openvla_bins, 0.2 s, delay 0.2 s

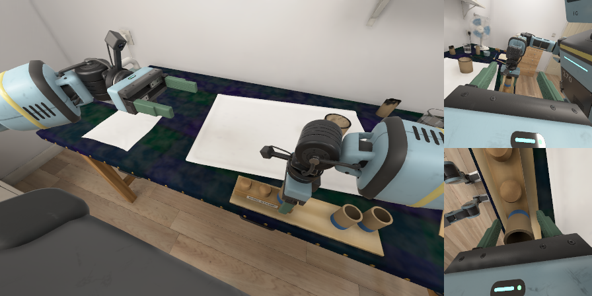R 176 133 455, 0 67 74, 35 -69 63, 75. L -84 -99 326, 93 27 -24, -36 70 -62, 85. Base. Head 22 48. Camera 1242, 0 -67 -74

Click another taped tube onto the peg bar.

130 112 110 128 128 128 173 128 128 128 128 128 128 197 128 128 128 128 128
